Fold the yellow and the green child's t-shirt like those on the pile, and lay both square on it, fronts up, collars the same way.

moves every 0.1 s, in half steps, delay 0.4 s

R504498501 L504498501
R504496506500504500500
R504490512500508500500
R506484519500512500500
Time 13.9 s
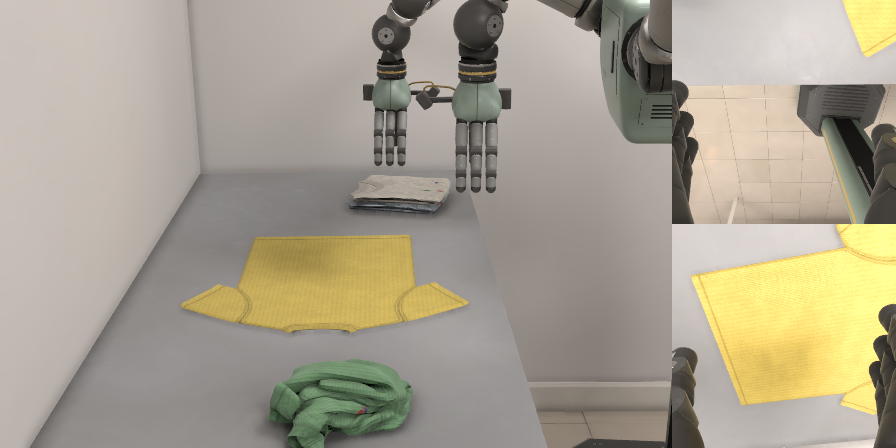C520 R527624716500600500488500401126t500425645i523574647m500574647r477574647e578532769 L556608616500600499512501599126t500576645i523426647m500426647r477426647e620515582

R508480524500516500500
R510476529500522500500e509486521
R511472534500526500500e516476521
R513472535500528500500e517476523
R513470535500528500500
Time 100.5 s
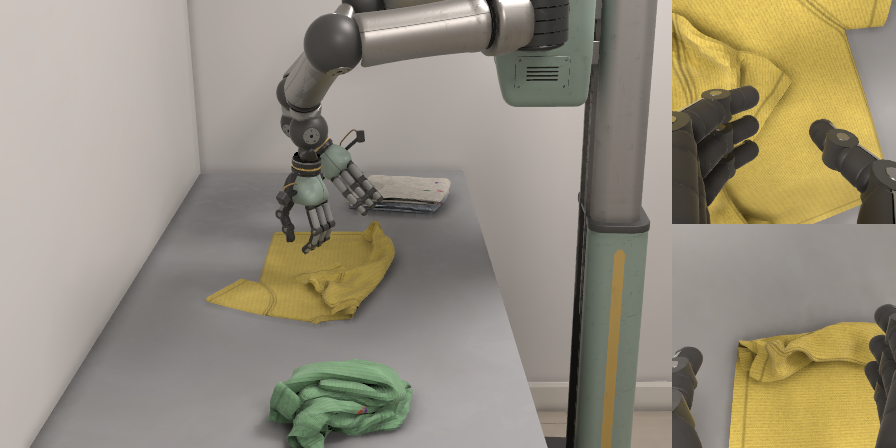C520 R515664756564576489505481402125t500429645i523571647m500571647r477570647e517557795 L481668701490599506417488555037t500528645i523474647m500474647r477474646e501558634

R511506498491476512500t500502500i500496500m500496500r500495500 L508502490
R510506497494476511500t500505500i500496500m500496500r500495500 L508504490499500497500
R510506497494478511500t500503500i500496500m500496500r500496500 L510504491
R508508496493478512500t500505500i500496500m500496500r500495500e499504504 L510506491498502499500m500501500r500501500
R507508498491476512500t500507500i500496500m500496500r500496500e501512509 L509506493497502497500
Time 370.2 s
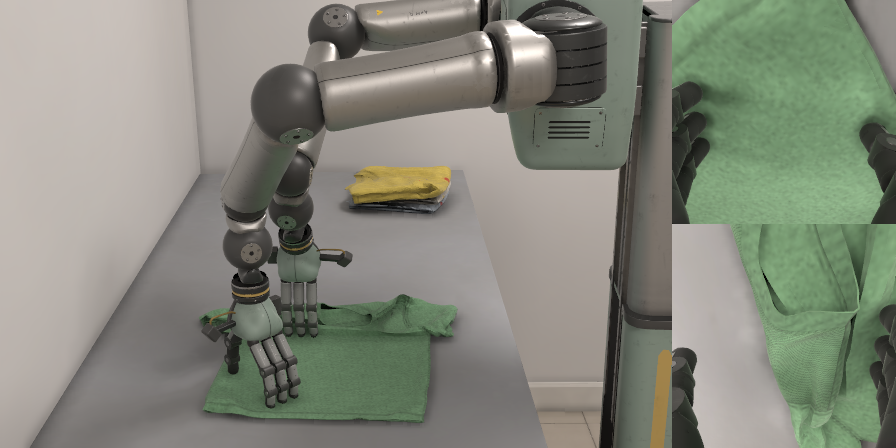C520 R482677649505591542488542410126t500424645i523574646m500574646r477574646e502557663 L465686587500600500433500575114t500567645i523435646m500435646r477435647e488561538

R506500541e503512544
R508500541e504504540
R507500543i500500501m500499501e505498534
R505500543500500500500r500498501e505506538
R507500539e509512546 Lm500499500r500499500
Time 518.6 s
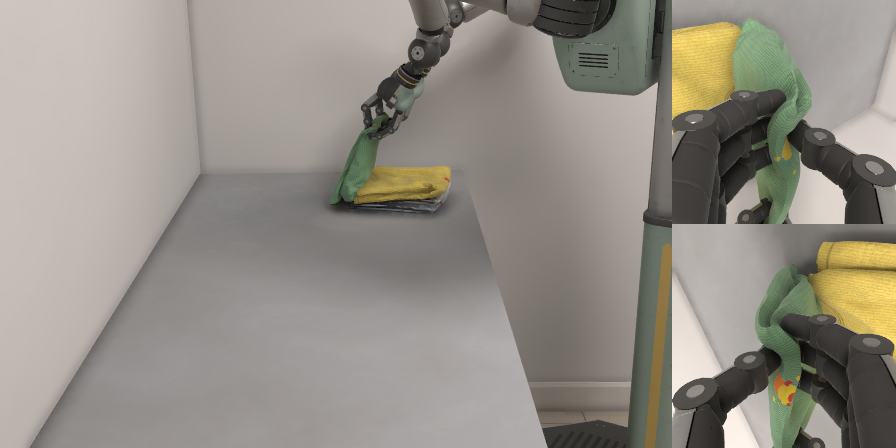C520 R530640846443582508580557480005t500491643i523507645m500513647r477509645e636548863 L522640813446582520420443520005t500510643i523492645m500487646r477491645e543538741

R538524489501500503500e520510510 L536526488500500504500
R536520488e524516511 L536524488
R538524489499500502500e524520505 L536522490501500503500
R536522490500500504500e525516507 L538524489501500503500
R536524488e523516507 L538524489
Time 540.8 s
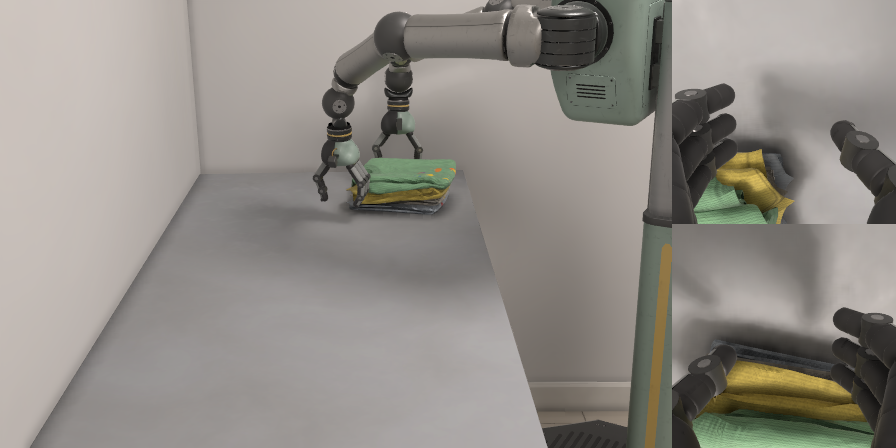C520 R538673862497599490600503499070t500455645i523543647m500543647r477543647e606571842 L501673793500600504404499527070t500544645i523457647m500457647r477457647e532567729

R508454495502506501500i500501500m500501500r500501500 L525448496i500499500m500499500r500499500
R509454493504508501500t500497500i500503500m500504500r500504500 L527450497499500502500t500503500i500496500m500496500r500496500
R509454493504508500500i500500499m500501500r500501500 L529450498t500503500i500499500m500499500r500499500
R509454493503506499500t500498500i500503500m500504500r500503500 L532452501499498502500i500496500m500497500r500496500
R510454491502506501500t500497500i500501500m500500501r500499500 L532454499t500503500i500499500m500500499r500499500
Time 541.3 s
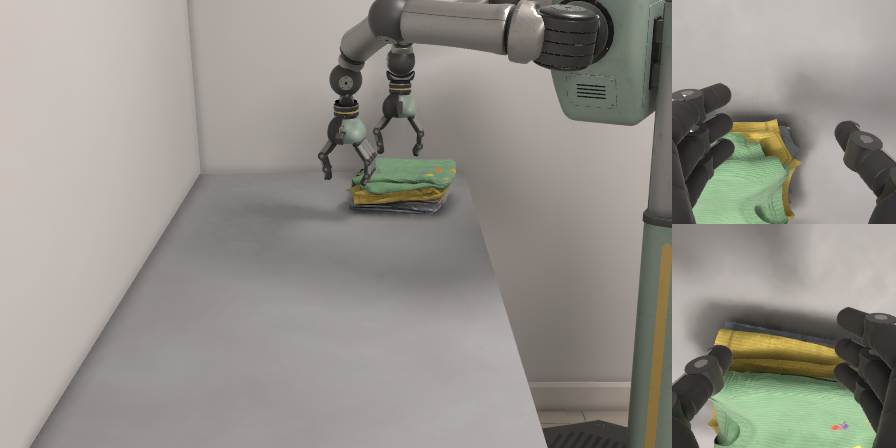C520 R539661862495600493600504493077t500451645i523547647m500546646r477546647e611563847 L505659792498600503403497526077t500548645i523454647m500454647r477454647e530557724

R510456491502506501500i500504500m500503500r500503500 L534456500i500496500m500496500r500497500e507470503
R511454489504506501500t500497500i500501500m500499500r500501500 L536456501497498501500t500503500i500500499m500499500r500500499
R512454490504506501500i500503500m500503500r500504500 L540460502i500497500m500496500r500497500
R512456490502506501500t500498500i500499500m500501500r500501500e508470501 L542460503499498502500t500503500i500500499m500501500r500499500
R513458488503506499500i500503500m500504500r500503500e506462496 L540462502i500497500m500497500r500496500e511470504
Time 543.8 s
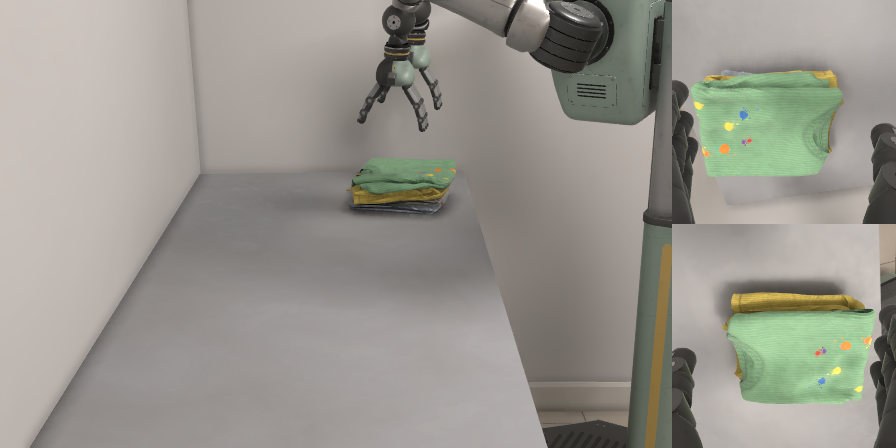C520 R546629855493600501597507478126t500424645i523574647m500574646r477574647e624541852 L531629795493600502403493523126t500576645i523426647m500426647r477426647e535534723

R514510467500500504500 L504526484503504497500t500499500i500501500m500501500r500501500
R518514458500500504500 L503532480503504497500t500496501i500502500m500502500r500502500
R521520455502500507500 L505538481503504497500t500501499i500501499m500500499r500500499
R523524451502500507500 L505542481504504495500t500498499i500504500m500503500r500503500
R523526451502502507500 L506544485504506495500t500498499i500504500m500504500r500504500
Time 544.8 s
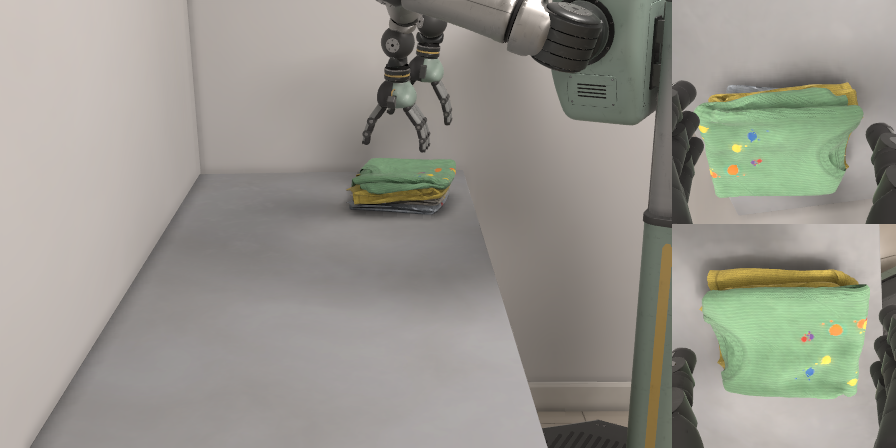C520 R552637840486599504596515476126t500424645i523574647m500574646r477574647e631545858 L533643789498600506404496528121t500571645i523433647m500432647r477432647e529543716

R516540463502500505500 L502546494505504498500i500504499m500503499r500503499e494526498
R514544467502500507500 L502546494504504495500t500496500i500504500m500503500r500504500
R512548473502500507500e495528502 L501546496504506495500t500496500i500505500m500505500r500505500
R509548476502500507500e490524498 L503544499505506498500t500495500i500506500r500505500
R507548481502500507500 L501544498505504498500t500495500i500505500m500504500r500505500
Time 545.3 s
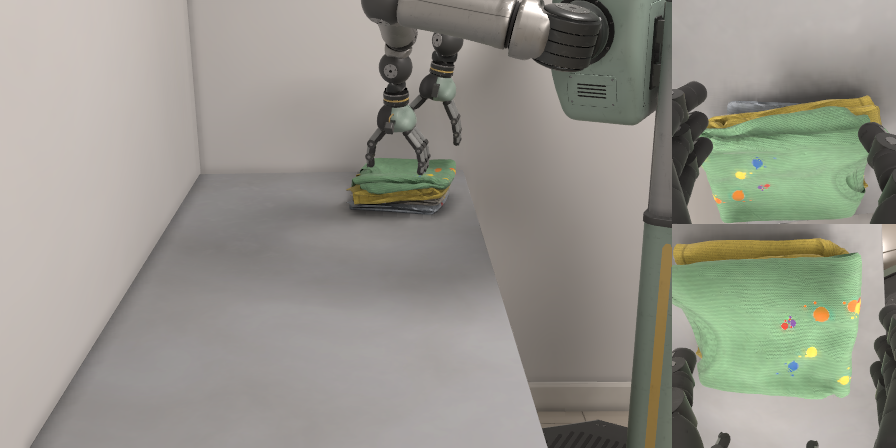C520 R557646829480598505595521476126t500424645i523574647m500574646r477574647e631551859 L534656787501600510405498533108t500564645i523440647m500439647r477438647e526551714

R505542487500500506500 L501538498503504497500t500496500i500504500m500505500r500505500
R505534493500502504500 L503530499503504497500m500505500r500505500
R503526499 L503522499t500497500m500504500
R501514498501500503500 Lt500496500
L503502499t500496500
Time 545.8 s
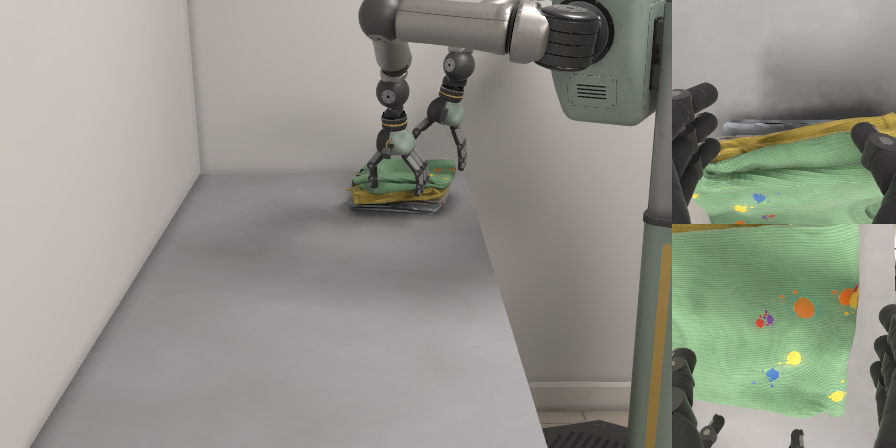C520 R559660823474596507593527477126t500424645i523574647m500574646r477574647e630559860 L534669787506599513407500537097t500559645i523447646m500444647r477445647e525560713

Li500503500m500502500r500502500
Lt500499500i500501500m500501500r500501500
Lt500498500i500501500m500501500r500501500
Li500499500r500499500
R500498500 Lt500499500
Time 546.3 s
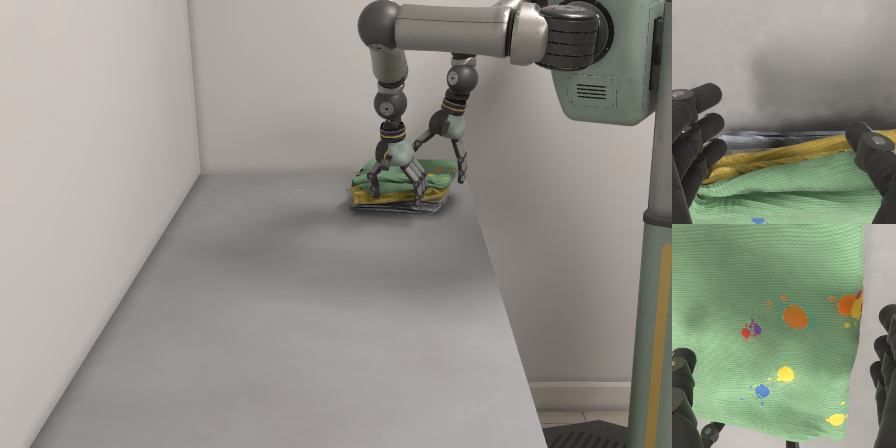C520 R559665823472596507593529476126t500424645i523574647m500574646r477574647e630561860 L534673787507599514408501538088t500554645i523449646m500448647r477449647e524562713

R500500500 L501498498
hold
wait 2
R500498500 L500498500
R497498501 L499498502501500498500
R497498503 L498498506
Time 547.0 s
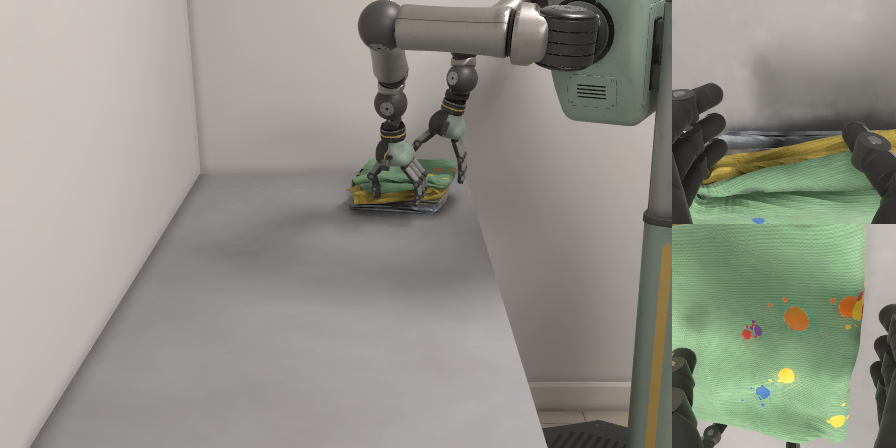C520 R559665823472596507593529476126t500424645i523574647m500574646r477574647e630561860 L534673787507599514408501538086t500553645i523449646m500449647r477449647e524562713

R497498503 L497498507
R494498504 L497498507
R494498504 L495498507
R494498504 L495498509501500498500
R494498504 L495498509
R494498504 L497498509
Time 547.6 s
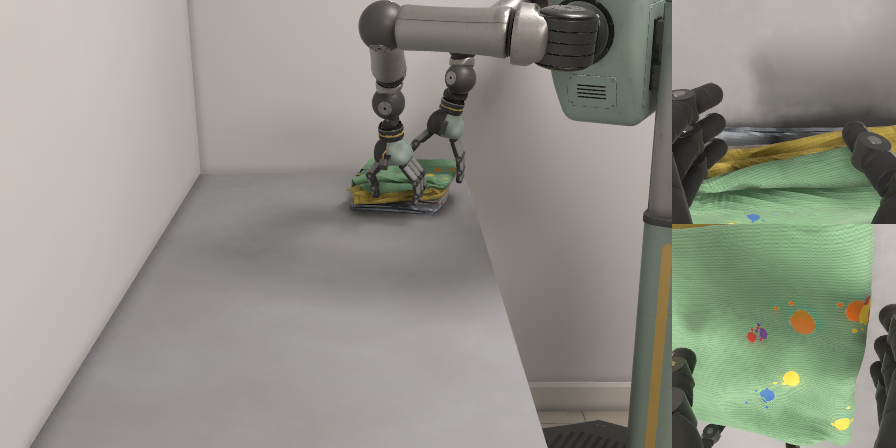C520 R557665825472596507593529476126t500424645i523574647m500574646r477574647e630561860 L533673789508599514408502538086t500553645i523449646m500449647r477449647e525562715

R494498504 L497498509
R493496506 L497498509499500497500
R494496504 L495498509
R494498504 L495498509
R494498504 L495498507
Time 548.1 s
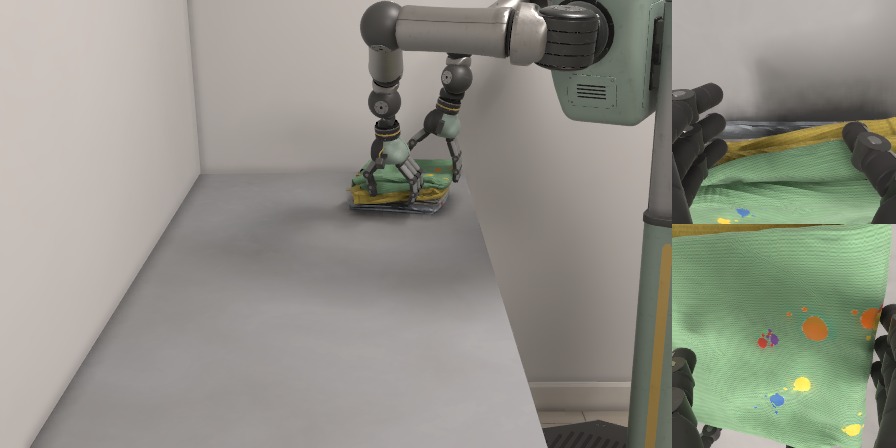C520 R555665826472596507593529476126t500424645i523574647m500574646r477574647e629561860 L532673792509599514408503538086t500553645i523449646m500449647r477449647e526563717

R494498504 L497498507501500498500
R492498504 L497498509
R494498504 L495498509
R494498504 L495498507
R497498503 L499498504
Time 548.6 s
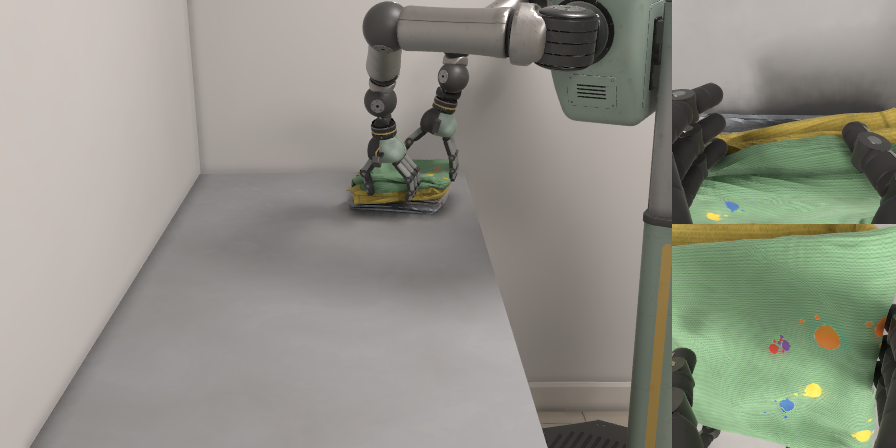C520 R553665828472596507593529476126t500424645i523574647m500574646r477574647e629561859 L530673795511598514408505538086t500553645i523449646m500449647r477449647e527564720

R497498501 L499498502501500498500
L500498500
hold
hold
R506496496 L500498494499502502500
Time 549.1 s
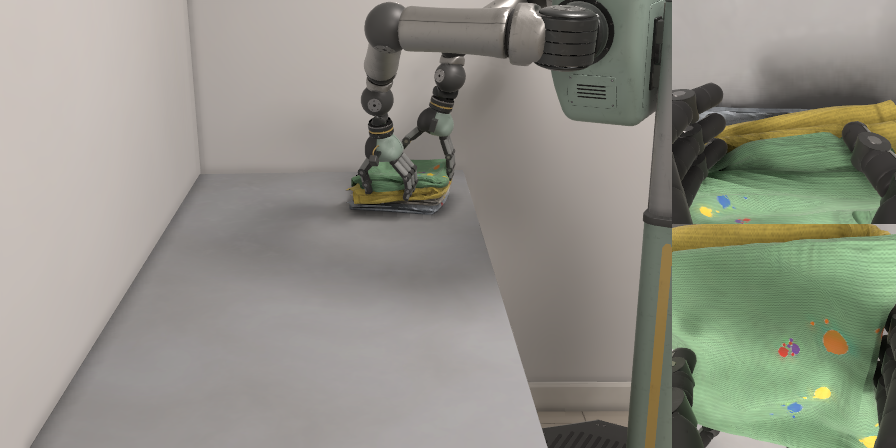C520 R552665830472596507593529476126t500424645i523574647m500574646r477574647e629562859 L529673797512598514408505538086t500553645i523449646m500449647r477449646e528564721

R511494493 L500498487
R513494494 L500496483
R515496495 L499494480
R515496495 L498494482
R515494495 L498496482
R515494495 L500496483
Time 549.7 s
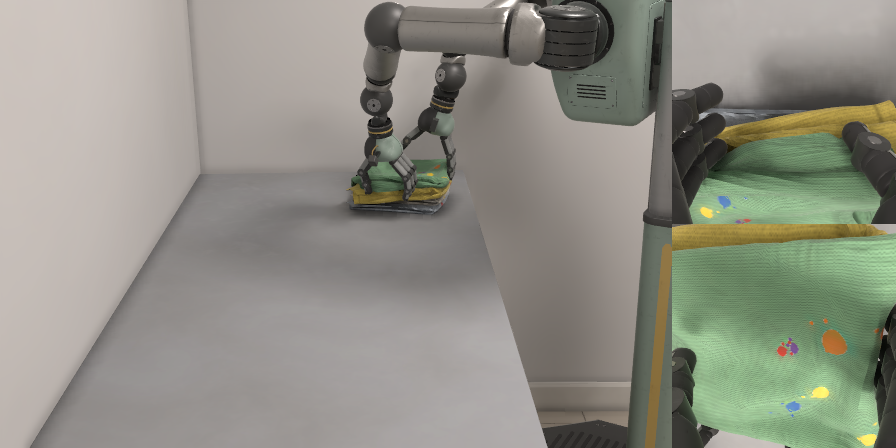C520 R553664829472596507593529476126t500424645i523574647m500574646r477574647e630561860 L529673796511598513408505539086t500553645i523449646m500449647r477449646e527564720

R512494496 L501494485t500501500i500499500m500499500r500499500
R507488498 L501488492497498501500
R503480499499500497500 L500480496i500498500m500498500
R500470500500500496500e495478496 L501470498499498504500t500502500i500497500m500497500r500498500
R499462504500500496500e492470493 L501464496499496504500t500501500i500499500m500499500r500499500
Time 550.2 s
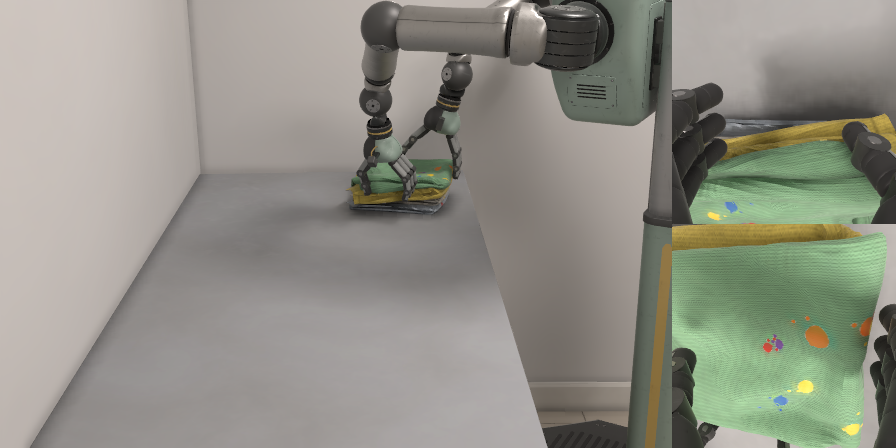C520 R557663828472596507593529476126t500424645i523574647m500574646r477574647e632561861 L528672791511598514408505539086t500553645i523449646m500449647r477449646e526562716

R497454507498500495500e498472495 L501458496497496503500t500504500i500496500m500496500r500496500
R495452509498500493500 L501456496496496505500t500501500i500499500m500499500r500499500e507468509
R493450514498498493500 L504452501496496505500t500504500i500496500m500496500r500496500
R493452519498498493500 L504452500496496505500t500501500i500499500m500499500r500499500
R492456521500500494500 L503454499496496505500t500504500i500496500m500496500r500496500
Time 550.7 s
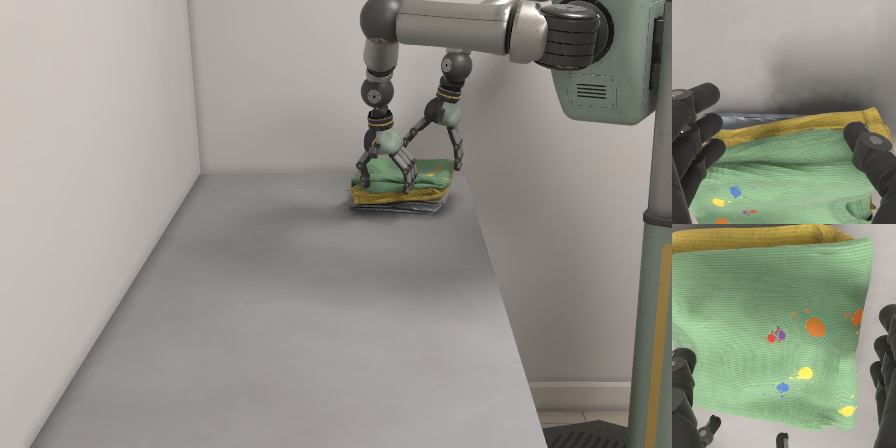C520 R557656829475596506593526476126t500424645i523574647m500574646r477574647e632555860 L528665791509599512407504536090t500554645i523447646m500447647r477447647e526557716

R489456524500500496500 L503452499496496505500t500501500i500499500m500499500r500499500
R489458524498500495500 L504452501497496503500t500504500i500496500m500496500r500496500
R490460528498500493500 L506452502497496503500t500502500i500499500m500499500r500499500
R488462532500500494500 L506454502496496505500t500505500i500496500m500496500r500496500
R488464532500500494500 L506454502496496505500t500502500i500499500m500499500r500499500
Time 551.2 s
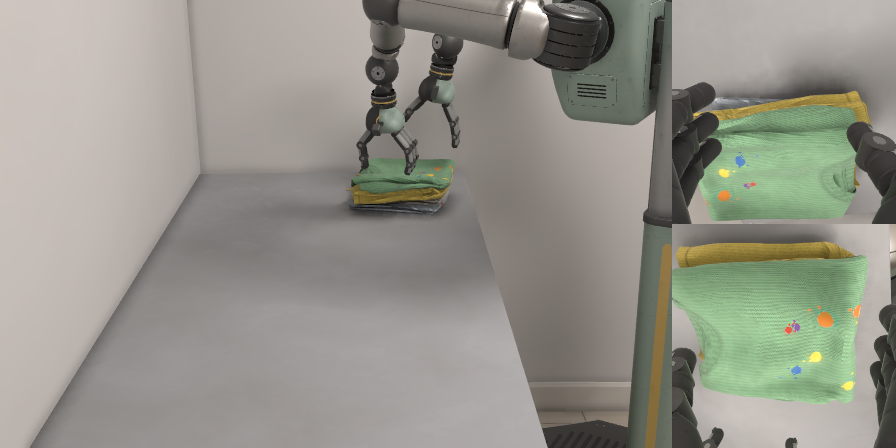C520 R555644834480598505595520477126t500424645i523574647m500574646r477574647e633548859 L528652791503600509405500533097t500558645i523443647m500443647r477443647e528548717

R487466534500500494500 L507454503496496505500t500504500i500496500m500496500r500496500
R486468533500500496500 L507454505496496505500t500501500i500499500m500499500r500499500
R485468535498500495500 L507454505496496505500t500504500i500496500m500496500r500496500
R487470536498500493500e476478478 L509454505496496505500t500501500i500499500m500499500r500499500e520470516
R487474536500500494500e475478476 L507458505499496504500t500504500i500496500m500496500r500496500e520470516
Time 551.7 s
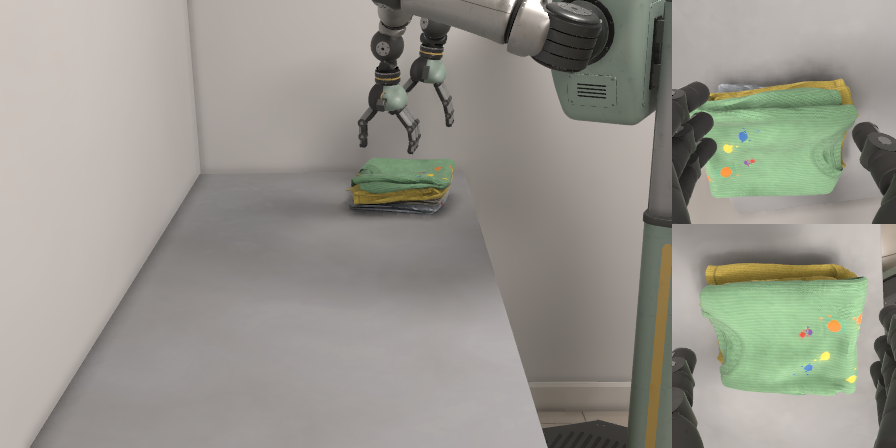C520 R551633843486599503596514476126t500424645i523574647m500574646r477574647e631543857 L529640792499600505404497529104t500561645i523440647m500440647r477440647e531540718

R489476530501500496500 L507462503499496504500t500501500i500499500m500499500r500499500e517478513
R492482522501500498500 L507470503t500504500i500496500m500496500r500496500e516482514
R494488517499500497500 L506478502497498501500t500507500i500494500m500494500r500493500e516484514
R497494509 L503488499t500509500i500491500m500492500r500491500
Lt500506500i500494500m500494500
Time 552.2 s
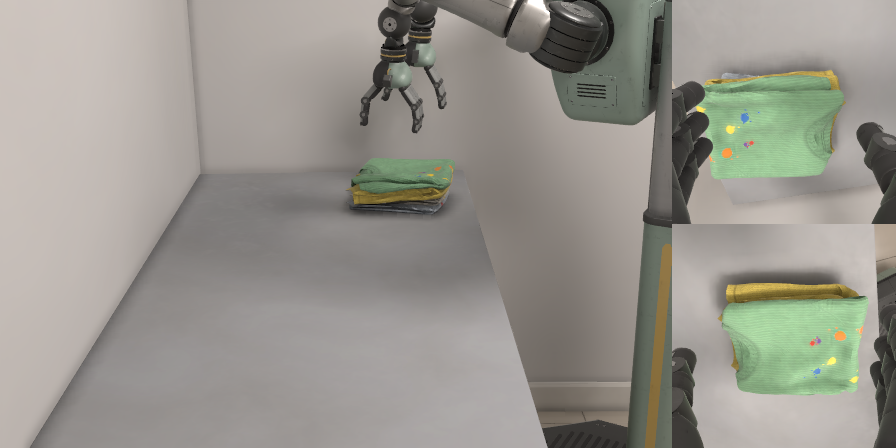C520 R548626853492600502597509476126t500424645i523574647m500574646r477574647e626538853 L530628794494600503403494525113t500566645i523435647m500435647r477436647e535533721

R501498496 Lt500504500
L501498496
hold
hold
hold
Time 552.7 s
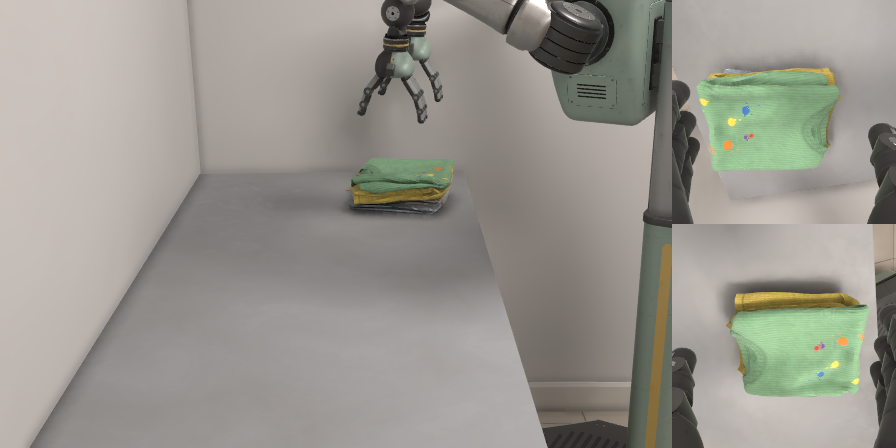C520 R546624857493600501597507476126t500424645i523574647m500574646r477574647e625538852 L531624795494600501403493524126t500575645i523426647m500426647r477426647e537530722

R503498497
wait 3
R498506493t500502501i500499500m500499500r500499500 L499506502t500498500i500501500m500501500r500501500
R496514488t500506502i500497501m500497501r500497501 L500514506t500493502i500503501m500503501r500503501
R493522485501500498500t500503500i500497500m500497500r500497500 L498522510t500497500i500503500m500503500r500503500
R490526481499500497500t500501500i500499500m500499500r500499500 L498528512503500499500t500499500i500501500m500501500r500501500
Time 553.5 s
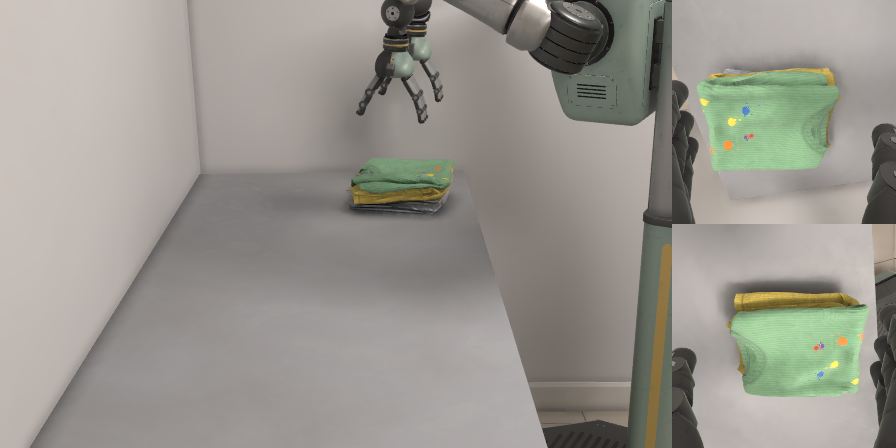C520 R547624856493600501597507476126t500424645i523574647m500574646r477574647e625538852 L531624795494600501403493524126t500576645i523426647m500426647r477426647e537530722

R489532479t500505502i500497501m500497501r500497501 L497534514t500495502i500503501m500503501r500503501
R487536478498500499500t500501500i500499500m500498500r500498500 L494538515503500499500t500499499i500502499m500501499r500501499
R489538479498500499500t500503499i500497499m500496499r500496499 L496540516t500498499i500504499m500504499r500504499
R489538479498500499500t500503498i500496499m500495499r500496499 L497538514501500496500t500498498i500504499m500506499r500507499
R489538479498500499500t500506498i500493499r500494499 L499540515t500495499i500504500m500509500r500509500
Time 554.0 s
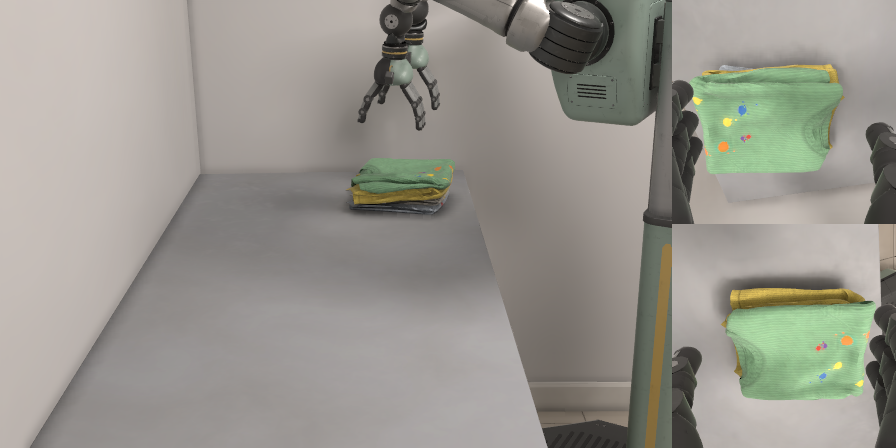C520 R544631853494600500597506476125t500428646i523571647m500571647r477571647e621541850 L530631798494600502403494524125t500572646i523429647m500429647r477429647e537535726

R490538481t500508499i500495500m500495500r500495500 L498540512503500499500t500492499i500506500m500504500r500505500
R492540482498500499500t500509500i500495500m500495500r500495500 L498540512503500499500t500490500m500504500r500504500
R492540482t500508500i500494500m500494500r500494500 L498540510503500499500t500491500i500506500m500505500r500504500
R494540483499500497500t500507500i500495500m500495500 L498540510503500499500t500493500i500505500m500508500r500504500
R493540485t500506500i500495500m500494500r500494500 L498540510503500499500t500494500i500506500m500505500r500505500
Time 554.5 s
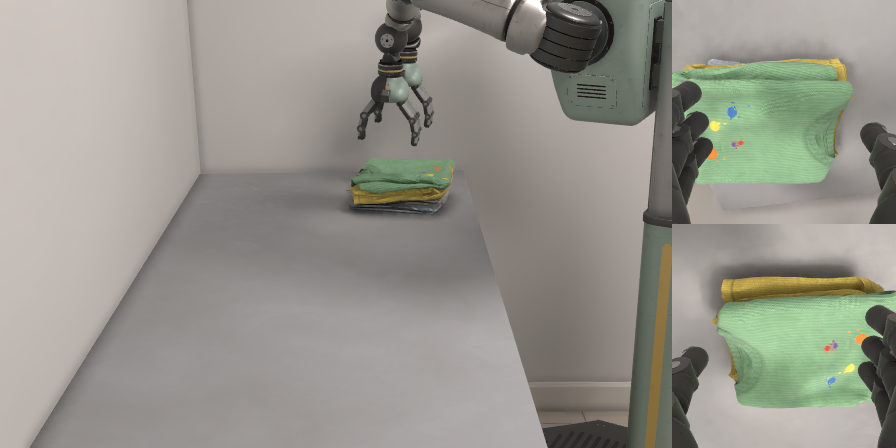C520 R540642848495600499597504476110t500436645i523563647m500564647r477563647e615548848 L529642803497600503403496524109t500565645i523436647m500438647r477439647e537543731

R492542486498500499500t500506500i500495500m500495500r500495500 L499542508501500496500t500494500i500505500m500504500r500504500
R494544487498500499500t500506500i500494500m500494500r500494500 L500542506t500494500i500506500m500505500r500505500
R496542488498500499500t500506500i500492500m500494500r500495500 L500542506503500499500t500493500i500505500r500507500
R497542490498500499500t500506500i500494500m500494500r500494500 L500542504503500499500t500493500i500506500m500505500
R497538490t500506500i500495500m500494500r500495500 L500538504503500499500t500494500i500505500m500504500r500505500
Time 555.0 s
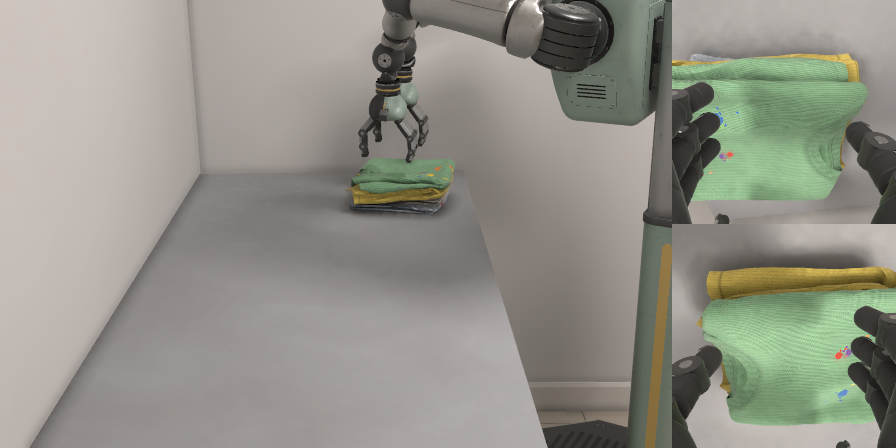C520 R538654844497600497597502476092t500446645i523555647m500555646r477555646e610555846 L528654806499600504403498524091t500554645i523445647m500446647r477445647e538552735

R498534493498500499500t500506500i500495500m500494500r500495500 L499534502t500494500i500505500m500504500r500505500e508520514
R500528494t500505500i500495500m500495500r500495500 L500526500501500498500i500505500m500504500r500505500e505520510
R501520496t500499500i500495500m500495500r500495500 L500518500t500501500i500505500m500504500r500505500e503516510
Rt500500499i500496500r500495500 L503508499t500501500i500505500m500505500r500505500e502510507
R501500496t500501500 Lt500499500
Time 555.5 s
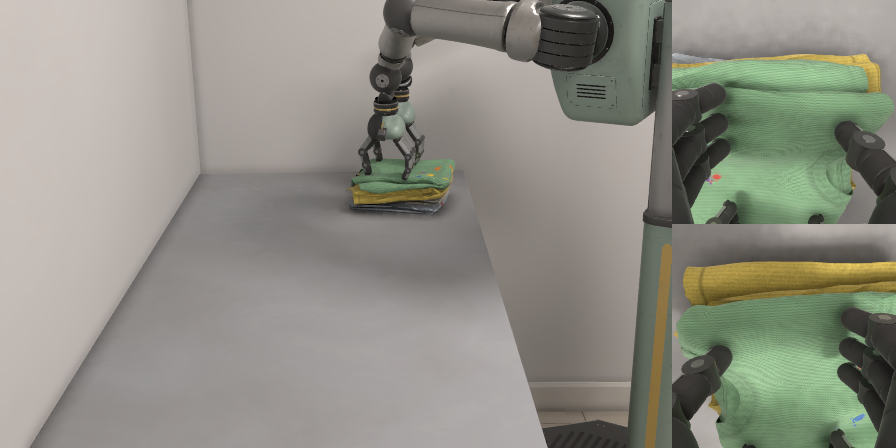C520 R536665842498600495597500476076t500453645i523547647m500546646r477547646e607563843 L528666808500600506403499524076t500546645i523453646m500452647r477453647e539559738

Rt500503500 L501500496m500503500
Rt500505500i500497500m500497500r500497500 Lt500501500m500500499r500501500
Rt500511499i500494500m500494500r500494500 Lt500494499i500504500m500503500r500504500
Rt500515498i500491499m500491499r500491499 Lt500488499i500507500m500506500r500507500
Rt500510499m500493500r500493500 Lt500484498i500509499m500509499r500509499
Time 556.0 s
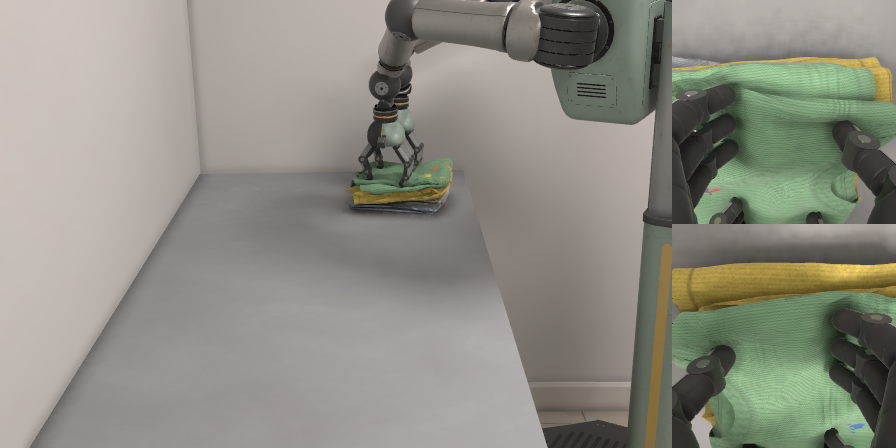C520 R536668842498600494597500476069t500455645i523542647m500542646r477541646e606565842 L528668809501600506403500524070t500545645i523458646m500458647r477458647e539561738

Ri500494500m500494500r500495500 Li500508499m500508499r500508499
Ri500495500m500495500r500496500 Lt500493499i500507499m500507499r500507499
Li500505500m500505500r500506500
L501500496t500500501
R503500499t500500501 Li500502501m500503501
